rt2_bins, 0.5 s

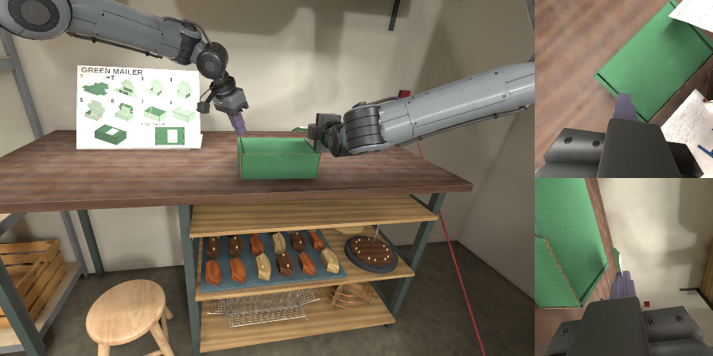R 258 -56 152, 99 1 -13, 13 0 99, 0. L 306 153 130, 26 -36 -90, -82 -57 -1, 0. Base. Camera -452 206 336, 89 -17 -43, -16 -99 6

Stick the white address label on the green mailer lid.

0 127 183 116 129 130 127 255 128 128 128 128 128 128 255 128 128 128
